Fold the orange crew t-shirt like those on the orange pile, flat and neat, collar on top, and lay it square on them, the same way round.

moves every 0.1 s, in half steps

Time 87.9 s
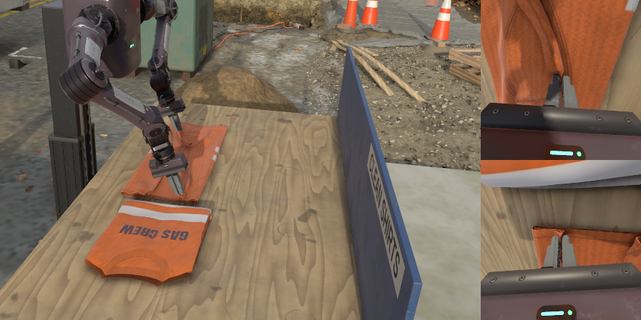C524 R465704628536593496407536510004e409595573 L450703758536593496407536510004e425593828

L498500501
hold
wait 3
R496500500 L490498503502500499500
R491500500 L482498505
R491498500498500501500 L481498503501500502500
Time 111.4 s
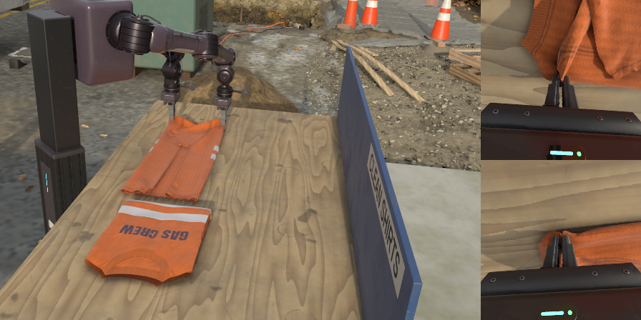C524 R494700780500600500489500401004e477602713 L438700786500600500489500401004e374607812

R496440480500500500500 L498442483e516446509
R496438480 L497440481e515442508
R497436477e526460477 L497438477e518434504
R496438475e524448476 L496438475e519434501
R496442471500500500500e522444477 L495440473e520436496
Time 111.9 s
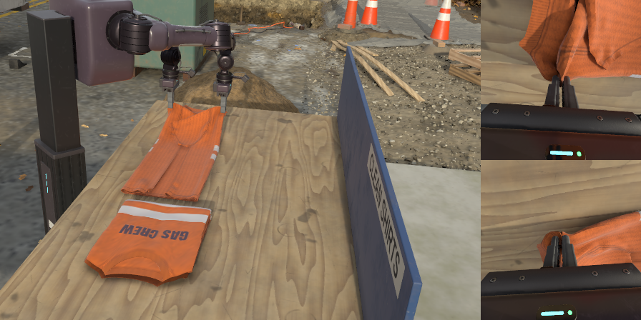C524 R493684774500600500489500401004e487590704 L438684781500600500489500401004e377590814

R495444469e517444477 L494444471e519438492
R496446471e515446476 L496448471e519440490
R495454469e511456478 L496456471e515450490
R496460471e510466477 L496460471e516454487
R496470471 L496468471e514460488
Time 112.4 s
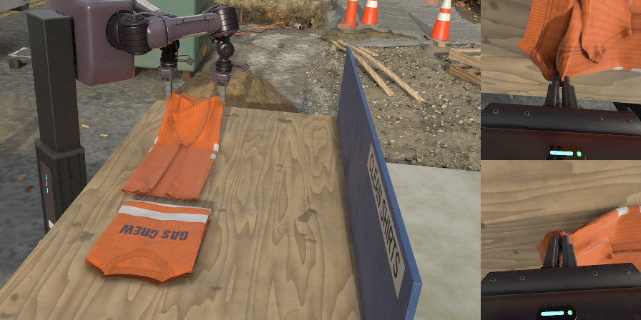C524 R492670767500600500489500401004e492576696 L437671773500600500489500401004e381574812

R496478475 L498476474e514470488
R497484481 L497486481e512478489
R498492488 L496494488
hold
hold
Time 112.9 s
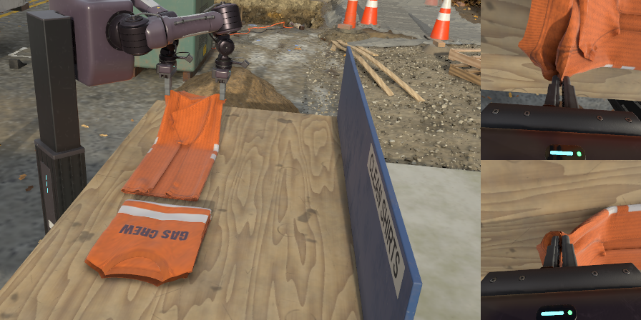C524 R492667762500600500489500401004e493574692 L437667769500600500489500401004e383569810

hold
hold
hold
hold
hold
B497498500
